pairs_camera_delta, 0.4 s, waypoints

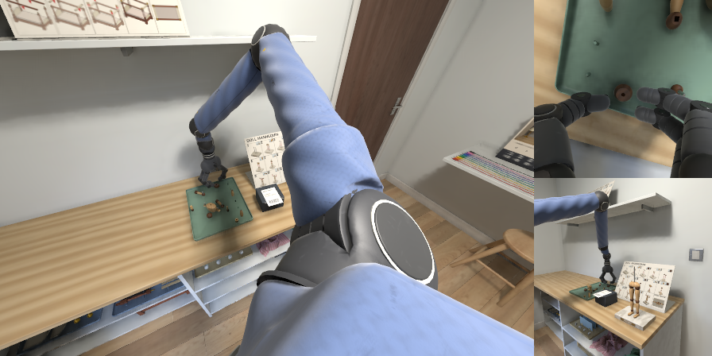R -297 25 1031, 0 76 65, -73 44 -51, 35, tips 0 -30 158, 15 28 160, -15 28 160. Base. Head -56 40. Camera 724, 0 -76 -65

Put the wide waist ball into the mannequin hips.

position x=+2 y=+20 z=+17 rotation rx=+0.0 ry=-0.1 rz=+0.0 grip=+1 thumb thumb_x=+0 thumb_y=-1 thumb_z=+0 index index_x=+0 index_y=-1 index_z=-1 middle middle_x=+0 middle_y=+0 middle_z=+0 | base forward=+0 left=+0 turn_left=+0.0 | head pan=+0.1 tilt=+0.0
